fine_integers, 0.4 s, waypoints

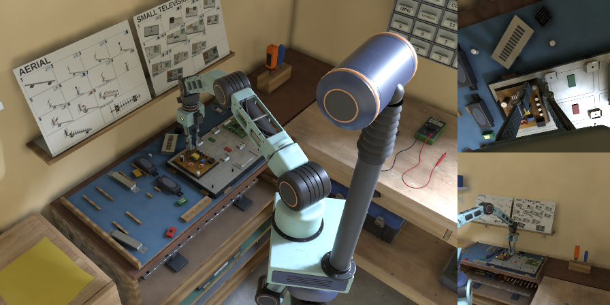R 444 -507 69, 1 0 -100, -55 -84 -1, 20. Base. Camera 126 856 1299, 9 -73 -68, -99 -14 1
44449,-50705,6859,-30058,9004,-120,1962,0,0,0

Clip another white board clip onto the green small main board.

47763,-49509,9274,-30338,8185,-1998,1961,-2,-4,2
